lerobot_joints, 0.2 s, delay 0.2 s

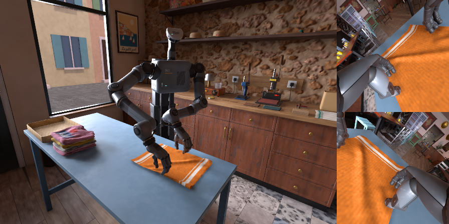R joints 34 61 -56 86 74 -31 -7, 617 -300 30, 1 1 -100, 83 55 2, 40, tips 17 19 123, 26 75 125, 6 75 124, -15 75 121. L joints 34 -2 -68 74 -5 -91 98, 492 -123 32, -2 -2 -100, -92 -39 3, 40, tips 17 -19 123, 26 -75 124, 6 -75 125, -15 -75 121. Torso joints 728. Base. Camera 1319 -581 562, -87 39 -30, 40 92 2
{"right_j1.pos": 34.0, "right_j2.pos": 61.3, "right_j3.pos": -56.0, "right_j4.pos": 85.9, "right_j5.pos": 73.8, "right_j6.pos": -31.2, "right_j7.pos": -7.4, "right_grip.pos": 42, "right_thumb_x.pos": 17.1, "right_thumb_y.pos": 18.7, "right_thumb_z.pos": 123.3, "right_index_x.pos": 26.1, "right_index_y.pos": 75.0, "right_index_z.pos": 124.6, "right_middle_x.pos": 5.6, "right_middle_y.pos": 75.4, "right_middle_z.pos": 124.0, "right_ring_x.pos": -15.1, "right_ring_y.pos": 75.4, "right_ring_z.pos": 120.7, "left_j1.pos": 34.3, "left_j2.pos": -2.4, "left_j3.pos": -68.3, "left_j4.pos": 74.1, "left_j5.pos": -4.7, "left_j6.pos": -91.3, "left_j7.pos": 97.9, "left_grip.pos": 42, "left_thumb_x.pos": 16.8, "left_thumb_y.pos": -18.6, "left_thumb_z.pos": 123.5, "left_index_x.pos": 26.1, "left_index_y.pos": -74.9, "left_index_z.pos": 124.3, "left_middle_x.pos": 5.6, "left_middle_y.pos": -75.1, "left_middle_z.pos": 124.7, "left_ring_x.pos": -15.1, "left_ring_y.pos": -75.4, "left_ring_z.pos": 121.1, "t1.pos": 728.0, "forward.pos": 0.0, "left.pos": 0.0, "turn_left.pos": 0.0}

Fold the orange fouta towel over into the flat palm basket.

{"right_j1.pos": 34.5, "right_j2.pos": 59.9, "right_j3.pos": -56.9, "right_j4.pos": 84.1, "right_j5.pos": 73.3, "right_j6.pos": -31.8, "right_j7.pos": -7.6, "right_grip.pos": 42, "right_thumb_x.pos": 17.2, "right_thumb_y.pos": 18.5, "right_thumb_z.pos": 123.3, "right_index_x.pos": 26.4, "right_index_y.pos": 75.1, "right_index_z.pos": 124.6, "right_middle_x.pos": 5.6, "right_middle_y.pos": 75.4, "right_middle_z.pos": 124.0, "right_ring_x.pos": -15.5, "right_ring_y.pos": 75.4, "right_ring_z.pos": 120.7, "left_j1.pos": 37.7, "left_j2.pos": -1.4, "left_j3.pos": -71.9, "left_j4.pos": 71.4, "left_j5.pos": 0.0, "left_j6.pos": -89.7, "left_j7.pos": 101.5, "left_grip.pos": 42, "left_thumb_x.pos": 16.8, "left_thumb_y.pos": -18.4, "left_thumb_z.pos": 123.5, "left_index_x.pos": 26.4, "left_index_y.pos": -74.9, "left_index_z.pos": 124.3, "left_middle_x.pos": 5.6, "left_middle_y.pos": -75.2, "left_middle_z.pos": 124.7, "left_ring_x.pos": -15.5, "left_ring_y.pos": -75.1, "left_ring_z.pos": 121.1, "t1.pos": 728.0, "forward.pos": 0.0, "left.pos": 0.0, "turn_left.pos": 0.0}
